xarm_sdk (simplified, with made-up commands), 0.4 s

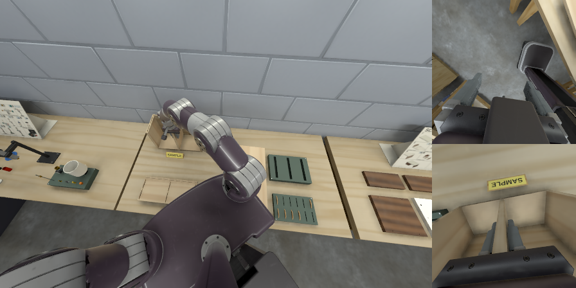R 577 -112 938, 6 -4 -100, 63 78 1, 19. L 105 463 1079, 0 0 -100, 1 -100 0, 94. Base. Head -34 60. Camera -2 -36 1738, 41 -28 -87, -57 -82 0
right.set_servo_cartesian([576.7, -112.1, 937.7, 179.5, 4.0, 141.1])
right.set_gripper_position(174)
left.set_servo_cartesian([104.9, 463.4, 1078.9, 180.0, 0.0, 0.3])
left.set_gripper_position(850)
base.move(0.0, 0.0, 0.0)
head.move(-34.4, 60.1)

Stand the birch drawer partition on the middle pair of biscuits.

right.set_servo_cartesian([576.9, -111.6, 932.3, 179.5, 4.2, 141.1])
right.set_gripper_position(2)
left.set_servo_cartesian([104.5, 463.3, 1079.0, 180.0, -0.1, 0.4])
base.move(0.0, 0.2, 0.0)
